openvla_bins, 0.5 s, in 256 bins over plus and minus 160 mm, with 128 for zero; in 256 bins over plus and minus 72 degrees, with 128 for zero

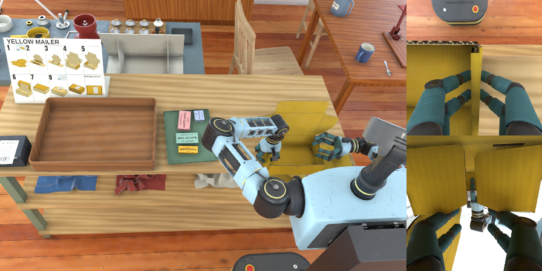R 490 48 1484, -100 2 -5, 5 78 -62, 45, tips 19 -31 130, 19 30 130, -19 31 131, -19 -31 131. L 271 95 1509, -7 60 80, -100 0 -8, 4, tips 19 12 127, 19 -9 127, -19 -9 127, -19 12 128. Base. Camera 1275, 7 -60 -79

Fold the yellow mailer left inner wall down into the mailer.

128 128 128 128 128 128 109 128 128 128 128 128 129 128 128 128 128 128 128 127 129 127 128 128 128 14 128 131 129 128 124 129 128 124 129 128 131 129 128 128 128
